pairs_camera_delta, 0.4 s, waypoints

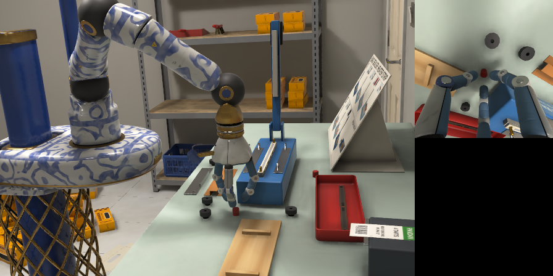R 63 137 1142, 7 96 28, 25 -29 92, 26, tips 0 -21 147, 18 10 147, -18 10 146. Base. Camera 1367, -7 -96 -28

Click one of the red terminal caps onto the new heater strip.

position x=+2 y=+26 z=+8 rotation rx=-0.3 ry=+0.2 rz=+0.0 grip=+1 thumb thumb_x=+0 thumb_y=+0 thumb_z=+0 index index_x=+0 index_y=+0 index_z=+0 middle middle_x=+0 middle_y=-1 middle_z=+0 | base forward=+0 left=+0 turn_left=+0.0
